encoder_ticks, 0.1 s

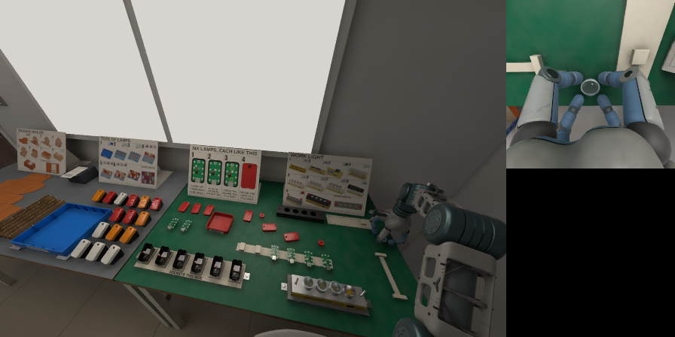R joints 68 -45 46 73 0 61 24, 567 -338 22, 0 0 -100, 69 -73 0, 44, tips 0 -32 157, 31 0 157, 0 31 157, -32 0 157. Torso joints 522. Base. Camera 27 176 712, 81 13 -57, 15 -99 0
2822,1532,2567,2883,2045,2741,2322,44,0,-32,157,31,0,157,0,31,157,-32,0,157,522,0,0,2048

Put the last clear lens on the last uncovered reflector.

2822,1532,2566,2883,2045,2741,2322,36,0,-28,157,27,0,157,0,27,157,-28,0,157,522,0,0,2048
